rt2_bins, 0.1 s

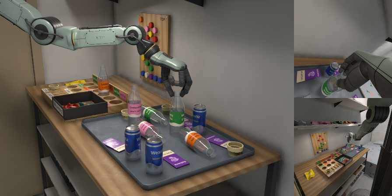R 269 -814 178, 2 -15 -99, 13 -98 15, 21, tips 20 35 149, 31 74 150, 9 75 150, -13 49 80. Base. Camera -825 -1163 523, 87 38 -31, 40 -92 0

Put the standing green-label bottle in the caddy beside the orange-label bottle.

0 128 128 128 128 128 128 245 128 132 127 128 126 128 128 128 128 128 128 127 128 128 128
